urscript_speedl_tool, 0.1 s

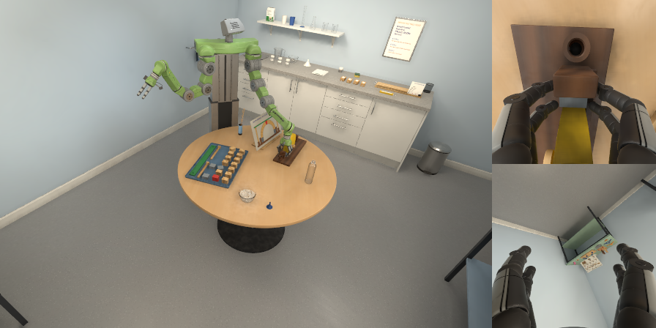R -703 822 1823, -55 71 -44, 28 -34 -90, 126, tips 18 -74 147, 18 74 147, -18 74 147, -18 -74 147. L 395 1287 1854, 0 100 -1, -88 0 47, 50, tips 18 33 146, 18 -33 146, -18 -33 147, -18 33 146. Base. Camera 1332, 3 61 79, 100 -6 0

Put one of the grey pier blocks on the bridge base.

speedl(in_tool([0.000, 0.000, 0.000, 0.00, 0.00, 0.00]), a=5) # right
rq_move(0) # right
set_thumb([0.000, 0.000, 0.000]) # right
set_index([0.000, 0.000, 0.000]) # right
set_middle([0.000, 0.000, 0.000]) # right
set_ring([0.000, 0.000, 0.000]) # right
speedl(in_tool([0.002, -0.001, -0.099, 0.00, 0.00, 0.00]), a=5) # left
rq_move(152) # left
set_thumb([0.000, 0.000, 0.000]) # left
set_index([0.000, 0.000, 0.000]) # left
set_middle([0.000, 0.000, 0.000]) # left
set_ring([0.000, 0.013, 0.002]) # left
set_base([0.000, 0.000, 0.00])
